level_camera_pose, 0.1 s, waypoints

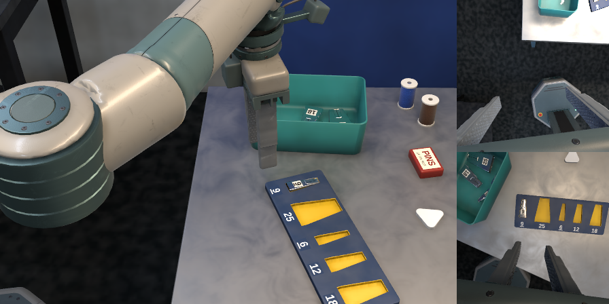R 21 597 695, 3 100 1, 23 0 -97, 47. L -228 446 1009, 0 100 0, 11 0 -99, 128. Camera 1600, -3 66 75, 100 5 0
R505649424503600501523500403047 L443612502500600500511500401128

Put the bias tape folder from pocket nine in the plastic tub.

R517661436507600502528500404044 L443611502500600500511500401128
